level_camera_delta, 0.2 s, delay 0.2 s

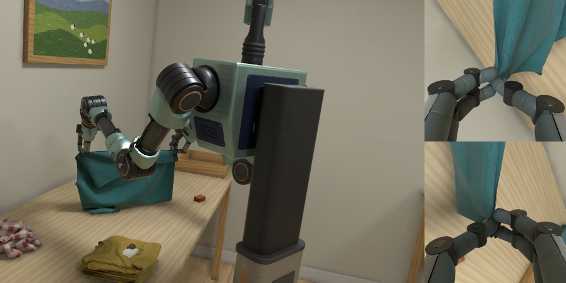R -115 391 1683, -50 81 32, -51 -57 65, 0, tips 0 -6 143, 12 6 145, -12 7 145. L -454 390 1501, -27 82 50, 39 57 -72, 0, tips 0 5 142, 12 -6 144, -12 -6 145. Base. Camera 646, 2 19 98, 99 -12 0

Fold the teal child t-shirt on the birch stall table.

R494523522502505498500t500518490i500486492m500484492 L486523533503504502501t500482489i500515493m500515492
